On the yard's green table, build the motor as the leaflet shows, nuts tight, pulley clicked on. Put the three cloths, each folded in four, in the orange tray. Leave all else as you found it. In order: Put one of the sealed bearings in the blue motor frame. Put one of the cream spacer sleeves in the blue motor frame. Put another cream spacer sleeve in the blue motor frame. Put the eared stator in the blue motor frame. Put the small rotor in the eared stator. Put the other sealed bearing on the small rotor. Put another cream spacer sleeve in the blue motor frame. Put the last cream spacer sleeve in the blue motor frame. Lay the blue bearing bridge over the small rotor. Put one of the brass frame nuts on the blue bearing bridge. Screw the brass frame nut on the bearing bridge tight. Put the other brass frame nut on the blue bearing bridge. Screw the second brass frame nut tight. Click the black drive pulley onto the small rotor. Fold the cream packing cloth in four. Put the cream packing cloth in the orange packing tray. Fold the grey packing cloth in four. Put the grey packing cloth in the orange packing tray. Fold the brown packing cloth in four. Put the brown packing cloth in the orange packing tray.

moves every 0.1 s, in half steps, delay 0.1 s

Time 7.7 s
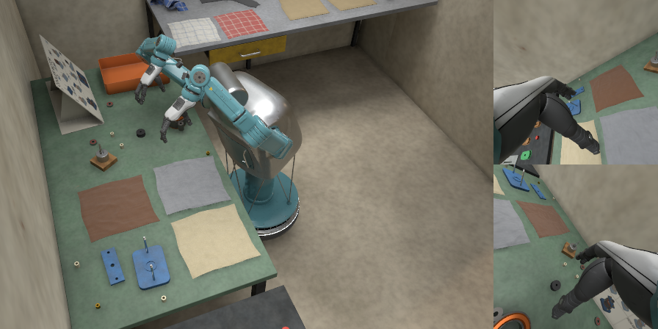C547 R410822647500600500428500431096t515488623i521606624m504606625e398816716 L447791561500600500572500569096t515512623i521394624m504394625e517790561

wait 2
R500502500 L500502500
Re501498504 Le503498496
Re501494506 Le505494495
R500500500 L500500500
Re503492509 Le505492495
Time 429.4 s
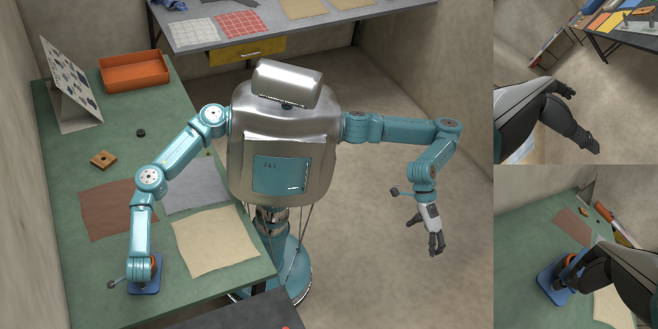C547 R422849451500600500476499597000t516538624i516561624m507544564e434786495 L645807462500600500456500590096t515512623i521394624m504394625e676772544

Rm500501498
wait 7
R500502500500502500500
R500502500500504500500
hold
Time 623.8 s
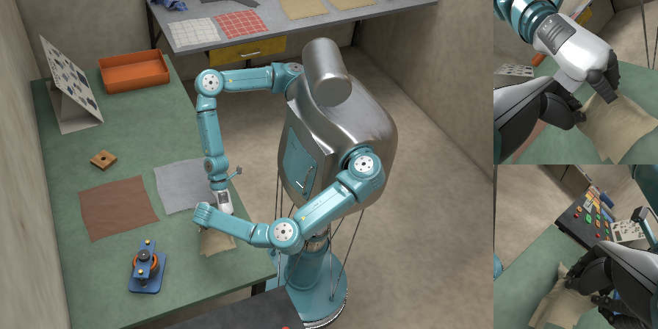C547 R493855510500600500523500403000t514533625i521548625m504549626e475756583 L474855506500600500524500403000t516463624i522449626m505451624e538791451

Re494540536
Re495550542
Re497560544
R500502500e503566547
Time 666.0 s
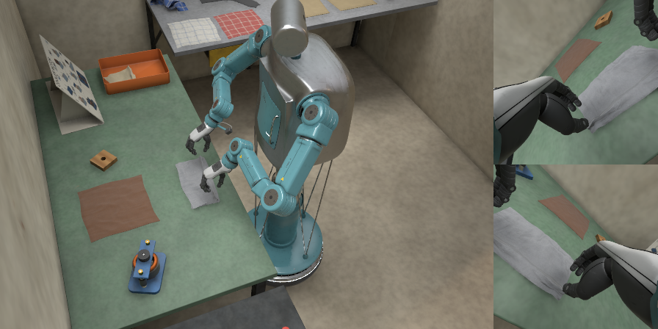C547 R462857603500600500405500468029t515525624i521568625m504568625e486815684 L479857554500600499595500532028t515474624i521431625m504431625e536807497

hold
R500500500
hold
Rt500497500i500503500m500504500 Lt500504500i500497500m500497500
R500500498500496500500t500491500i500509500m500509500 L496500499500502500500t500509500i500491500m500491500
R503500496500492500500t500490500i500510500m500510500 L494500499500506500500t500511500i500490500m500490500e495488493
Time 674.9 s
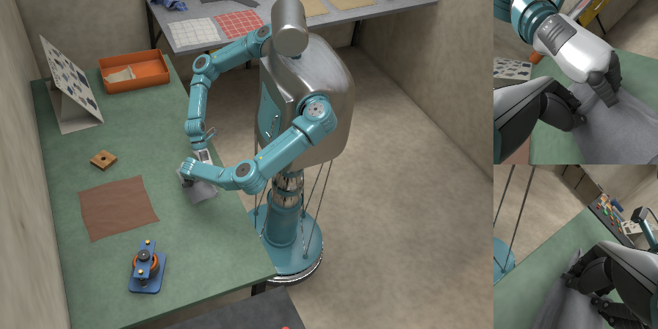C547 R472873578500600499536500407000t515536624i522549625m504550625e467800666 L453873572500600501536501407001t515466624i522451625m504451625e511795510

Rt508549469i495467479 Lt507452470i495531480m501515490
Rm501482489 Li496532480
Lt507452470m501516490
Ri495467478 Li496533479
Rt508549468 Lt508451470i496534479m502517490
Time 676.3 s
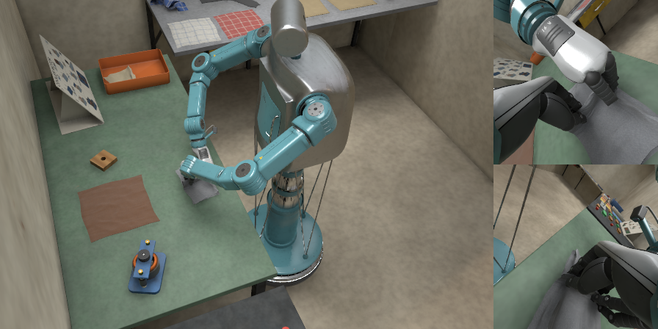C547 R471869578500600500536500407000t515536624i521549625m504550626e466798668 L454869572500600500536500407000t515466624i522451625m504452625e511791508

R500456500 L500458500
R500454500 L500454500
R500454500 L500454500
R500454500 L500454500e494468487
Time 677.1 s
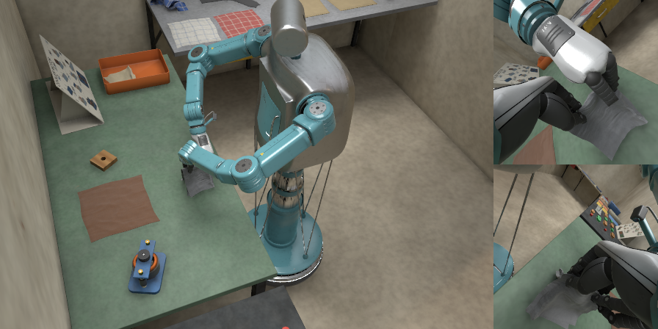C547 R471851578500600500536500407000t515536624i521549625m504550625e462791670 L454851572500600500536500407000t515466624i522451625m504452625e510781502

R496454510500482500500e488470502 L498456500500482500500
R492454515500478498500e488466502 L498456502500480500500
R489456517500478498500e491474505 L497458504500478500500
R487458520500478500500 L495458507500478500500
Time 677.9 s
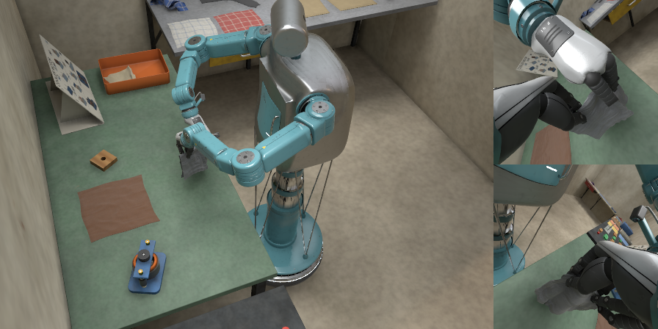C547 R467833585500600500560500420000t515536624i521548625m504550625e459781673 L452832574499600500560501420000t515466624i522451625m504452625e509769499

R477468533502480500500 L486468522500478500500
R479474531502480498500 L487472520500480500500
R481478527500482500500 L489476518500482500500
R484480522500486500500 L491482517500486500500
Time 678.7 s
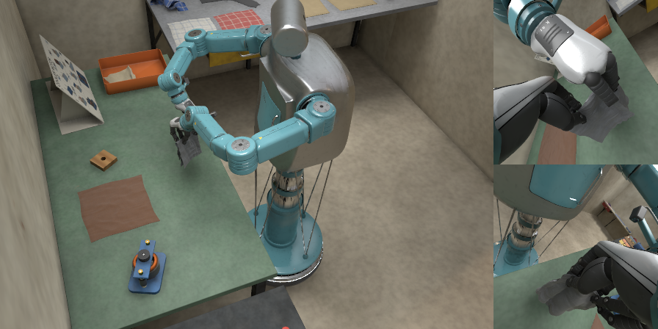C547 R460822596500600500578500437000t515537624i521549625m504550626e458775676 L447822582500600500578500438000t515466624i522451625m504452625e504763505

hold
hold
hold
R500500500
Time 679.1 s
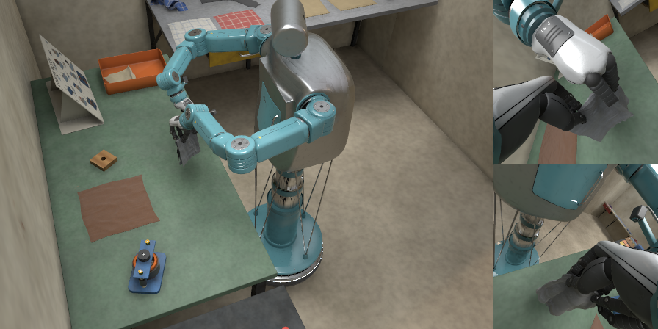C547 R459822596500600500579500438000t515537624i521549625m504550626e458775676 L447821582499600500579501438000t515466624i522451625m504452625e504763505

hold
hold
hold
hold
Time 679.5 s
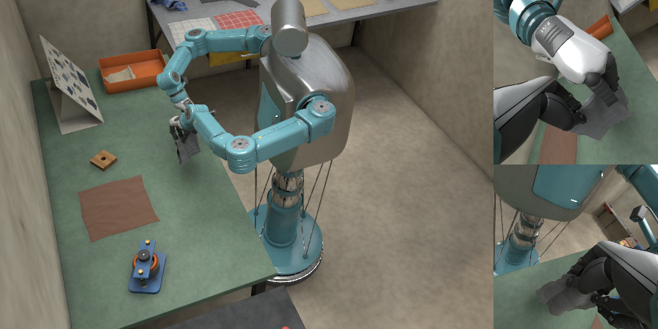C547 R459822596500600500579500438000t515537624i521549625m504550626e458775676 L447821582499600500579501438000t515466624i522451625m504452625e504763505

hold
hold
hold
hold
B500499500
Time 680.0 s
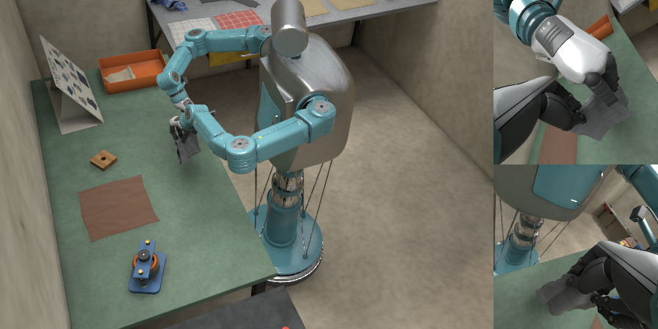C547 R459822596500600500579500438000t515537624i521549625m504550626e458775676 L447821582499600500579501438000t515466624i522451625m504452625e504763505

B502495498
B506489494
B510483490
B513476486
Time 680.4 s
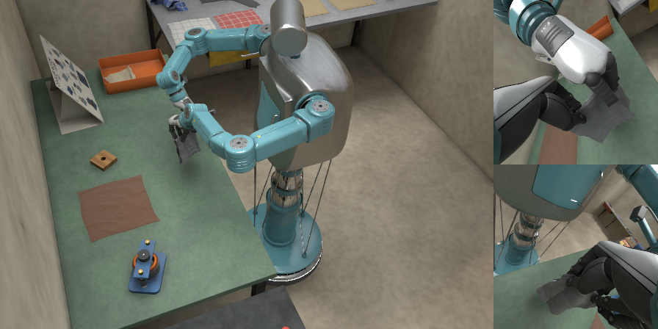C547 R458821599500600500578500438000t515537624i521549625m504550626e457775679 L445821584499600500578501438000t515466624i522451625m504452625e501763508

B515470483
B518464480
B521459477
B523454474
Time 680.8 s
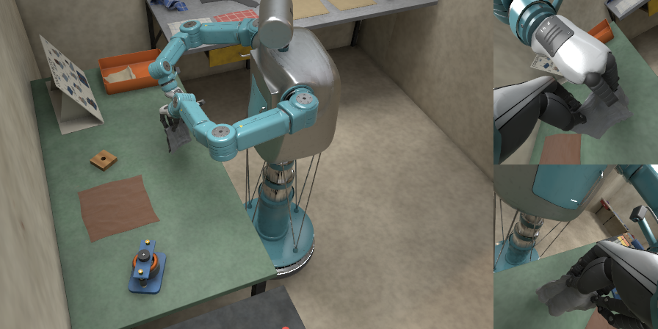C547 R447821614500600500575500434000t515537624i521549625m504550626e451775694 L434821601499600500575501434000t515466624i522451625m504452625e486763521

B525449471
B526446469
B528443468
B529440467
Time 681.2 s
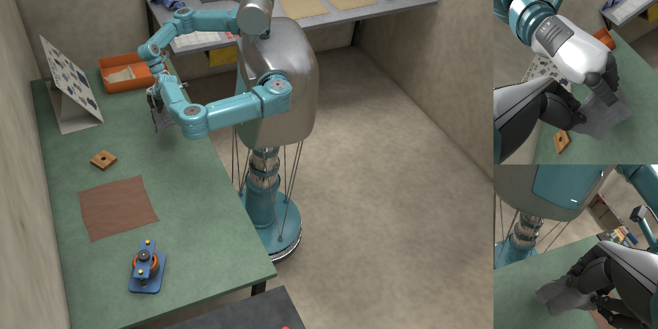C547 R429822646500600500568500426000t515537624i521549625m504550626e439775729 L414821634500600500568501427000t515466624i522451625m504452625e455763553

B530438466
B531438465
B531438465
B530438465
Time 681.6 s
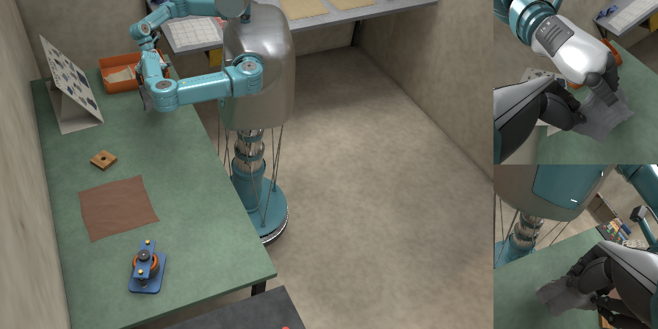C547 R413822683500600500559500420000t515537624i521549625m504550626e432775764 L397821672500600500560500420000t515466624i522451625m504452625e429763588

B530439466
B529440467
B528443468
B526447470
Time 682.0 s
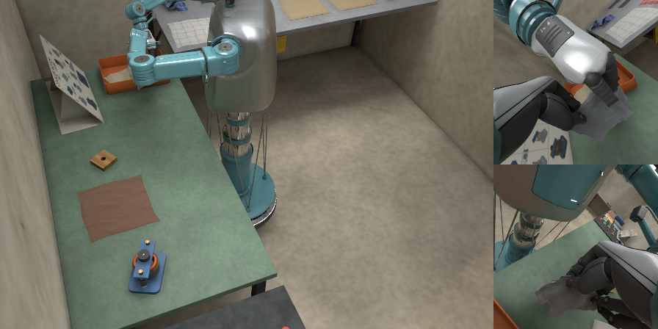C547 R402822715500600500552500414000t515537624i521549625m504550625e429775790 L386822706500600500552500415000t515466624i522451625m504452625e412763614

B524451472
B523455474
B521460477
B518465481
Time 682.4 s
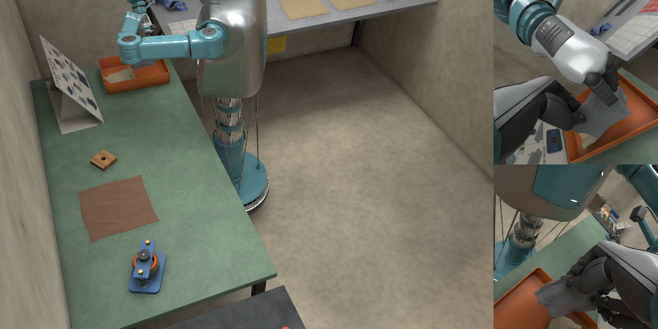C547 R395822750500600500543500410000t515537624i521548625m504550625e429775825 L377821743500600500543500410000t515466624i522451625m504452625e393763652

B514471484
B511477487
B508484491
B505491494
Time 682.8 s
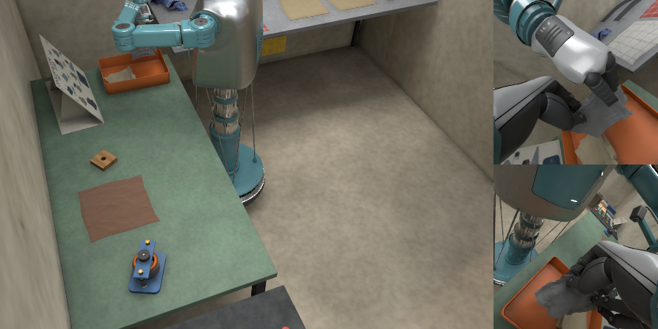C547 R392822768500600499539500408000t515537624i521548625m504550625e430775838 L375821761500600500539500408000t515466624i522451625m504452625e387763667

hold
hold
hold
hold
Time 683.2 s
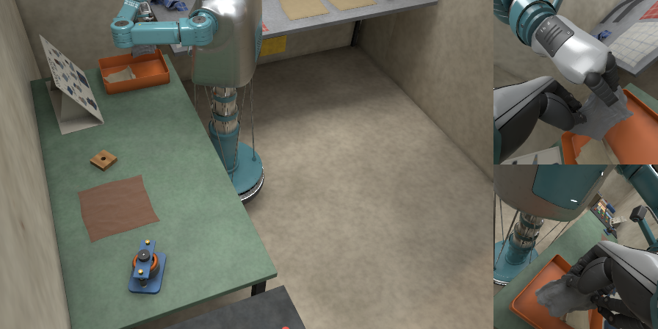C547 R392822769500600500538500408000t515537624i521548625m504550625e430775839 L374821763500600500538500408000t515466624i522451625m504452625e386763668

hold
hold
hold
hold
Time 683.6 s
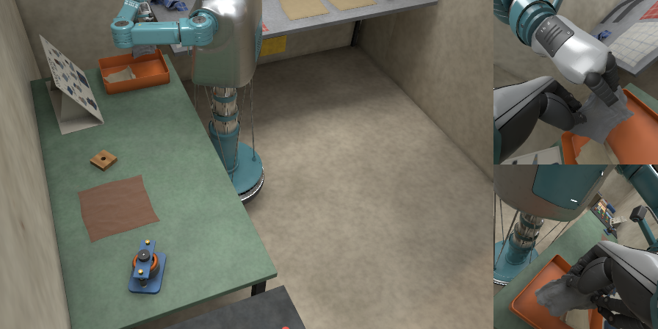C547 R392822769500600500538500408000t515537624i521548625m504550625e430775839 L374821763500600500538501408000t515466624i522451625m504452625e386763668

hold
hold
hold
hold
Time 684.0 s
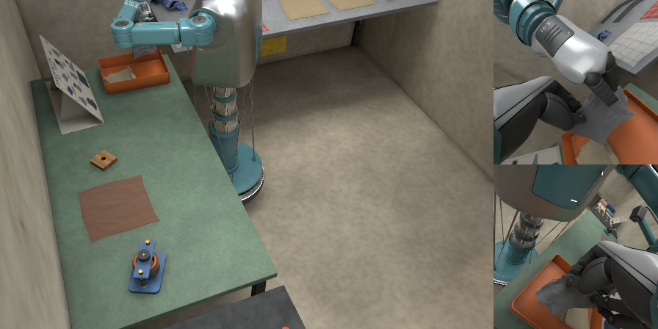C547 R392822769500600500538500408000t515537624i521548625m504550625e430775839 L374822763500600500538501408000t515466624i522451625m504452625e386763668

hold
hold
hold
hold
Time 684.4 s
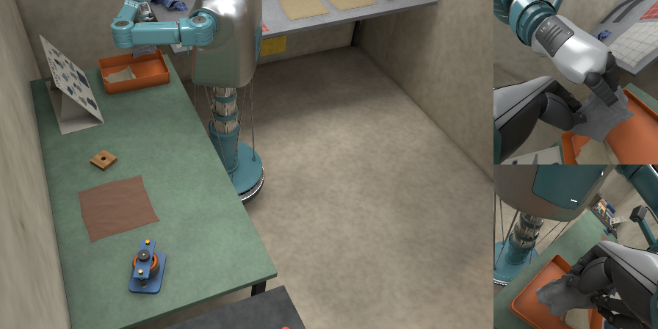C547 R392822769500600500538500408000t515537624i521548625m504550625e430775839 L374821763500600500538501408000t515466624i522451625m504452625e386763668

hold
hold
hold
hold
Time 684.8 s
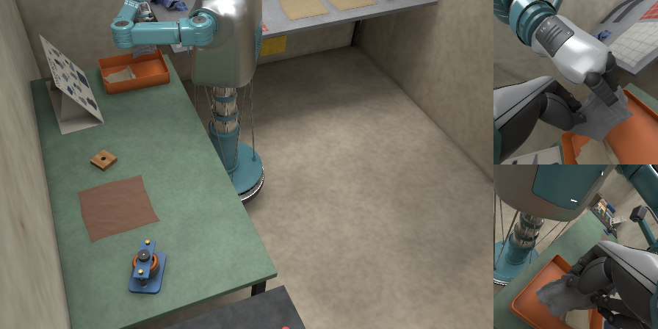C547 R392822769500600500538500408000t515537624i521548625m504550625e430775839 L374821763500600500538501408000t515466624i522451625m504452625e386763668

hold
hold
hold
hold
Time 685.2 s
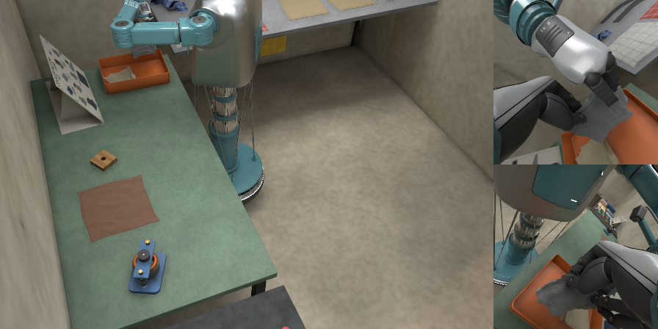C547 R392822769500600500538500408000t515537624i521548625m504550625e430775839 L374821763500600500538501408000t515466624i522451625m504452625e386763668

hold
hold
R500504502 L500504502
R499506506 L499506506
R496510512 L496510510
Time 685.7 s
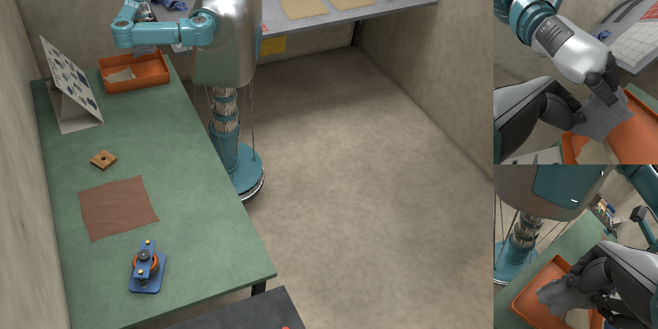C547 R392822770500600500538500408000t515537624i521548625m504550625e430775839 L374822763500600500538501408000t515466624i522451625m504452625e386763668

R496514514 L496514514
R496518515 L495520517
R495522519 L495522519
R494526523 L494526523
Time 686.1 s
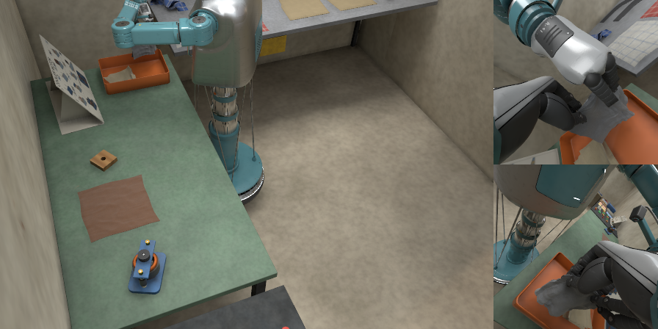C547 R391825773500600500538500408000t515537624i521549625m504550625e432777840 L373825766500600500538500408000t515466624i522451625m504452625e387766673

R494530525 L494528525
R494534525 L494532523
R495536521 L493536519
R496538514 L496538514
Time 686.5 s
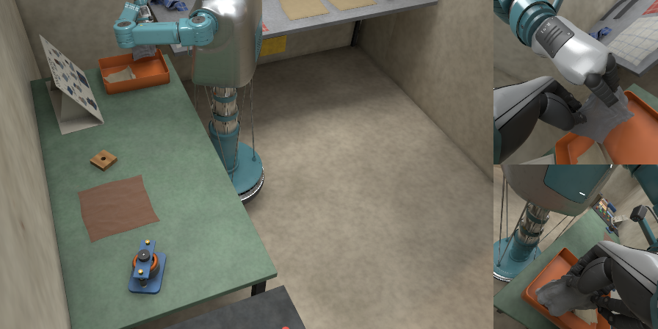C547 R390832778500600500538500408000t515537624i521549625m504550625e433780841 L372832771500600500538500408000t515466624i522451625m504452625e387770678

R497538508 L497540508
R499540504 L500540502
R502540498 L500540498
R504538490 L504538490e503516496
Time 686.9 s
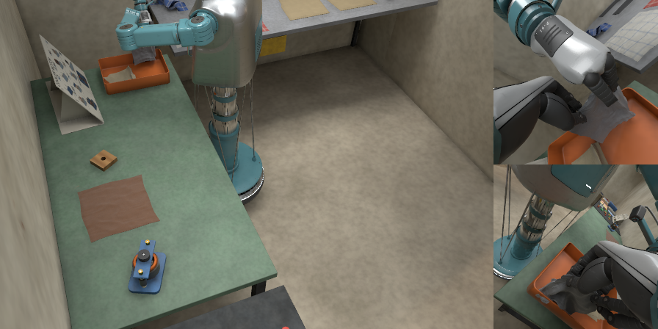C547 R389840779500600500538500408000t515537624i521549625m504550625e434784840 L372840773500600500538500408000t515466624i522451625m504452625e389775680

R505536483 L505536483
R508530475e496510489 L508532475
R511526471e496508489 L511528471
R513524470e496510489 L511524467
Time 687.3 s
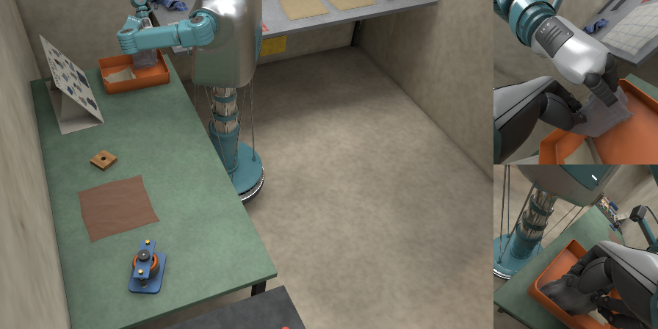C547 R390848775500600500538500408000t515537624i521549625m504550625e433787837 L373848769500600500538501408000t515466624i522451625m504452625e389778676

R513524468 L511522467
R511522467 L511522467
R511520467 L511520467
R511520467 L512522465
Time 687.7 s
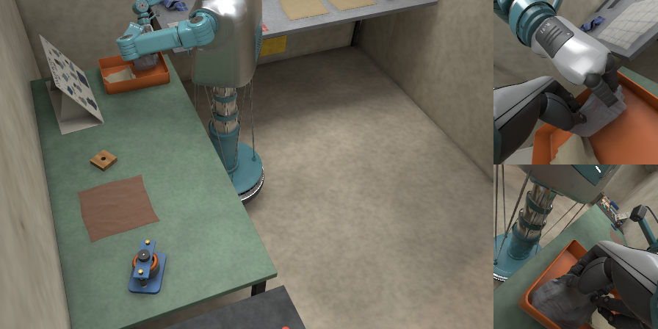C547 R393852769500600500538500408000t515537624i521549625m504550625e432789835 L375852763500600501538501408000t515466624i522451625m504452625e389781671

R511522467 L511522467
R513524468 L513524470
R513526470 L513526470
R511526471 L511526469
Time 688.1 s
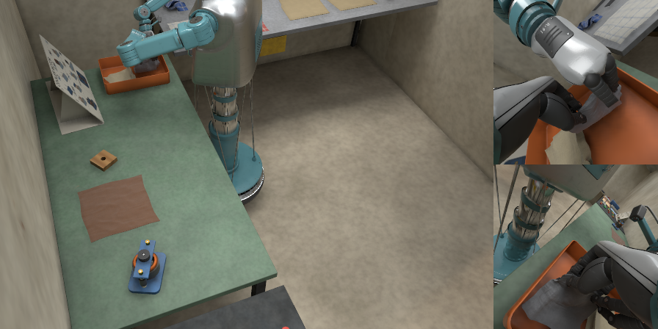C547 R396857761500600500538500408000t515537624i521549625m504550625e431793831 L378857755500600501538501408000t515466624i522451625m504452625e391785663

R509526471 L509526469
R511528471 L511528471
R510528473 L510530473
R508526477 L508528475
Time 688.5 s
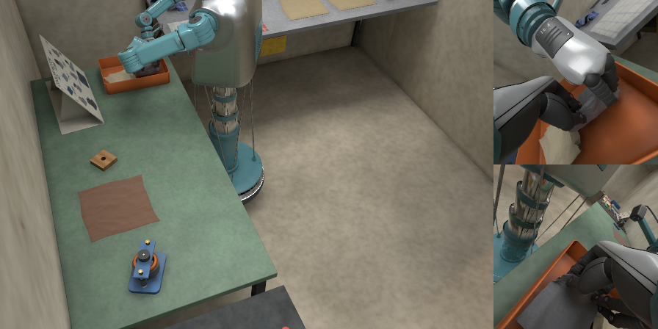C547 R398863755500600500538500408000t515537624i521549625m504550625e431797827 L380863749500600501538501408000t515466624i522451625m504452625e394788658

R507524479 L507524479
R507520483 L507520483
R506516487 L504516486
R504512490 L504512490
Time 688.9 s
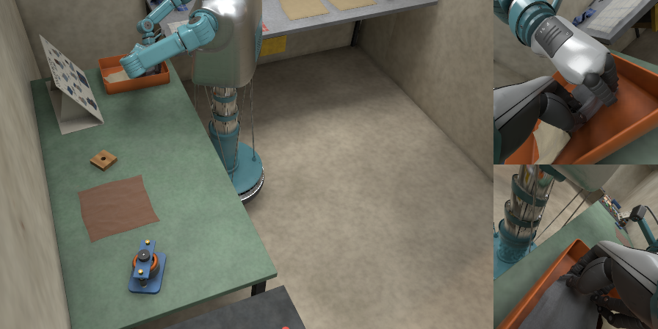C547 R399868751500600500538500408000t515537624i521549625m504550625e431799824 L382868745500600501538501408000t515466624i522451625m504452625e395791655

R503508492 L503508492e499498496
hold
hold
hold
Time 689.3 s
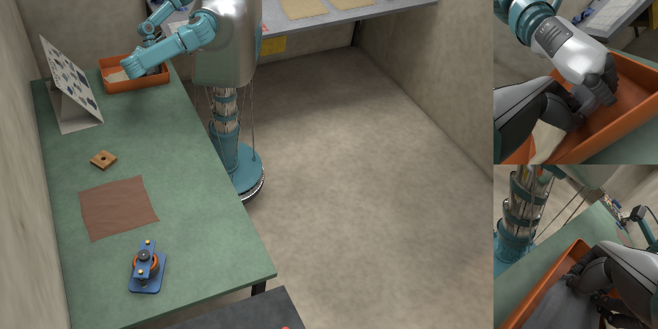C547 R400869750500600500538500408000t515537624i521549625m504550625e431800823 L382869743500600501538501408000t515466624i522451625m504452625e395791655

hold
R500502500t508548470i495468479 Lt507450470m502517489
Rt505536481i497478487m500491493 Lt505461481i497523487m501509493
Rt502511495i499501497m500506498 Lt501487495i499500497m500493498
R500500500t501491500i500518500m500517500 Lt500507500i500483500m500483500
Rt501487501i500519500m501518501 Lt500511500i500479500m501481500
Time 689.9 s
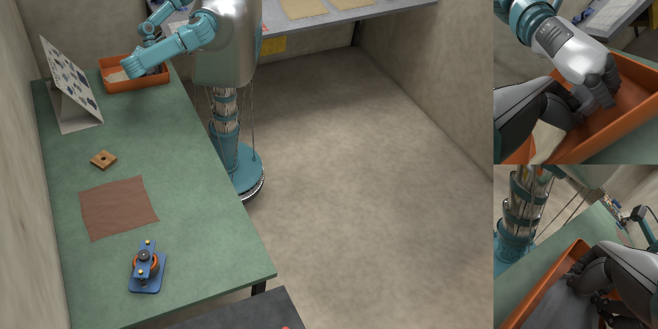C547 R400870750500600500538500408002t514539623i521555624m503556624e431800823 L382869743500600500538501408003t515463623i521446625m504444624e395791655

Rt501483502i500518500m502515501 Lt500515501i500481500m501484501
Rt500492501i500507501m501506501 L500500500t500507500i500493500m500494500
Rt500498500i500501500m500501500 Lt500502500i500501500
Ri500498500
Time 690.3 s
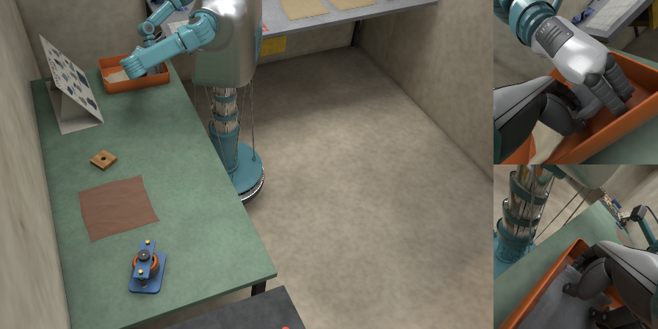C547 R400870750500600500538500408031t515524624i521571625m505570625e431800823 L382869743500600500538501408031t515476624i521429625m504430625e395791655

Ri500498500m500499500 Lm500501500
Rm500499500 Lt500499500
R500498500t500501500i500501500e496492499 L500498500
Rt500506499i500498499m500498499
R500496500t501510498i500495499m500497499 L500496500
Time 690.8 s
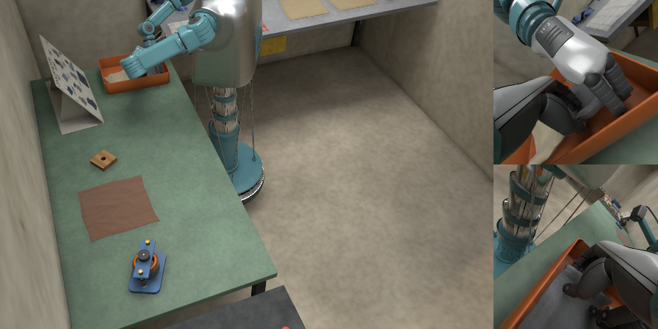C547 R400869750500600500538500408028t515525624i521569625m504569625e430799823 L382869743500600500538501408028t515475624i521432625m504431625e395790655

R500494500 L500494500
R500490500t500505499 L500490500
R500486500t499492502i500504501m500502501 L500488500
R500480500t499491502 L500480500
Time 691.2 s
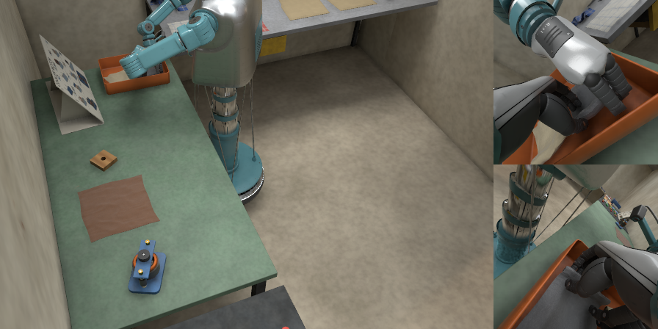C547 R400868750500600500538500408016t516534623i521564624m504566624e430799823 L382868743500600500538501408028t515475624i521432625m504431625e395790655

R500474500 L500472500
R500464500 L500464500
R500456500 L500456500
R500448500 L500448500
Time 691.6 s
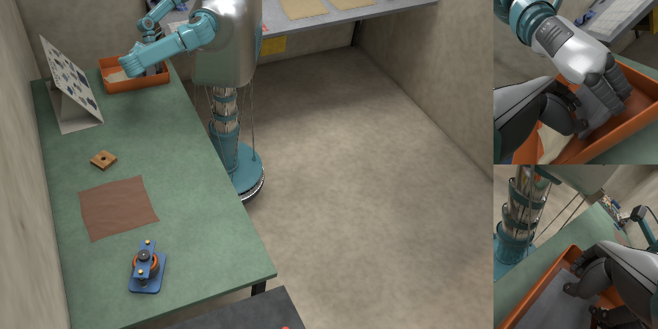C547 R400862750500600500538500408027t515526624i521568625m504568625e430796825 L382862743500600500538501408028t515475624i521432625m504431625e394787653

R500442500 L500442500
R500438500 L500438500
R500438500e490468513 L500438500
R500442500e490468511 L500442500e491460494
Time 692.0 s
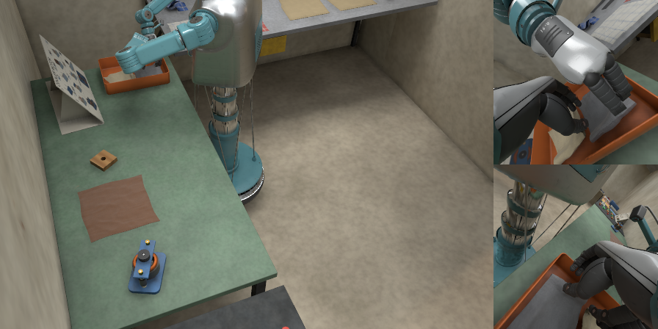C547 R400850750500600500538500408028t515525624i521568625m504568625e428791828 L382850743499600500538501408028t515475624i521432625m504431625e392780651

R500448500e491472509 L500446498e493462495
R500456500 L500456500e495470495
R500466500 L500466500
R500480500 L500480500
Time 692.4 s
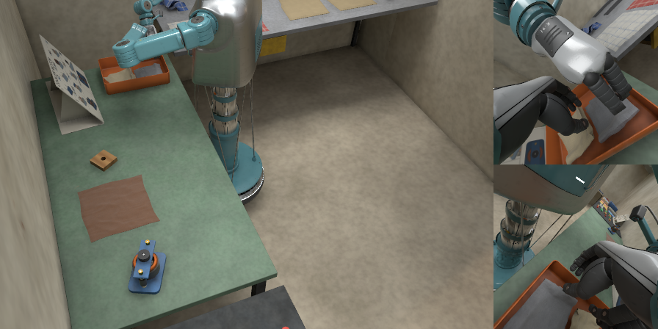C547 R400838750500600500538500408028t515525624i521568625m504568625e426784830 L382838743499600500538501408028t515475624i521432625m504431625e391772650

hold
hold
hold
B499502502
B497509508
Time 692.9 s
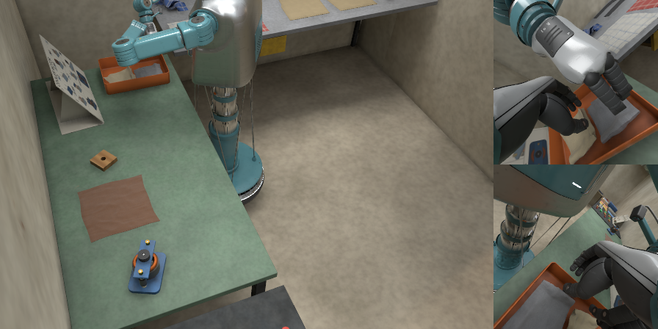C547 R400837750500600500538500408028t515525624i521568625m504568625e426784830 L382836743500600500538501408028t515475624i521432625m504431625e391771649

B494518516
B491527525
B488536533
B485543540
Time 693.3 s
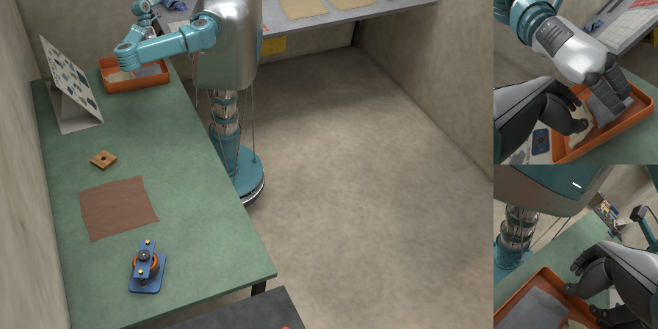C547 R400837739500600499542500409028t515525624i521568625m504568625e423784820 L383836731500600500543500410028t515475624i521432625m504431625e395771638

B482549546
L502500498 B480554551
B478559555
B477561557
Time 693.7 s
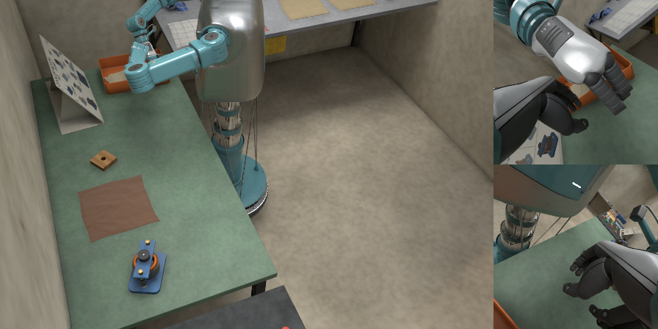C547 R403837704500600500555500416028t515525624i521568625m504568625e414784788 L387836695500600500555500416028t515475624i521432625m504431625e413771604

B477562558
B477562558
B477560557
B478557555
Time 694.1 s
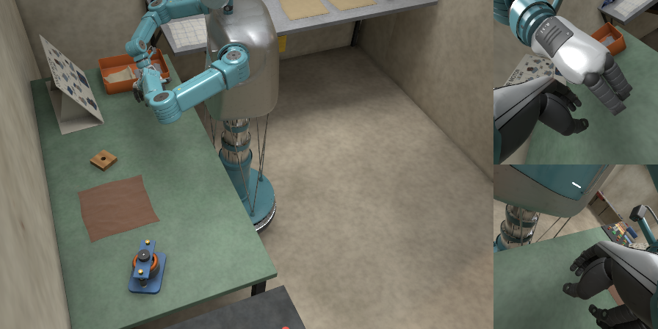C547 R417837656500600500570500429028t515525624i521568625m504568625e411784735 L403836643499600500570501429028t515475624i521432625m504431625e451771555

B480554551
B483549545
B485542539
B488534532
